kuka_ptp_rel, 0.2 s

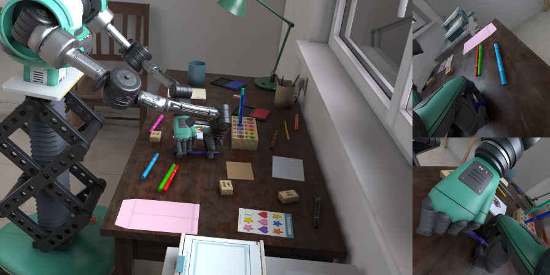R joints 66 14 -69 39 100 -72 -91, 556 -68 -4, 0 0 -100, -22 97 0, 14, tips 18 26 107, 17 67 108, 7 43 74, -10 40 66, -22 39 59. L joints 48 15 -66 80 56 -55 -24, 456 -93 -4, 2 2 -100, -25 97 1, 4, tips 17 -32 106, 18 -58 108, 6 -44 72, -10 -40 65, -22 -39 58. Torso joints 261. Base. Camera 570 -1510 780, -2 90 -44, 100 6 8

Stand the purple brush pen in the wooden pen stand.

R: PTP_REL {A1 0.43, A2 1.53, A3 0.17, A4 3.25, A5 -0.31, A6 -0.52, A7 2.20}
R: GRIP(14.4)
R: SET_index({index_x -1.0, index_y 0.5, index_z -0.2})
L: PTP_REL {A1 -0.03, A2 0.06, A3 0.00, A4 0.11, A5 -0.03, A6 0.00, A7 0.05}
L: GRIP(3.0)
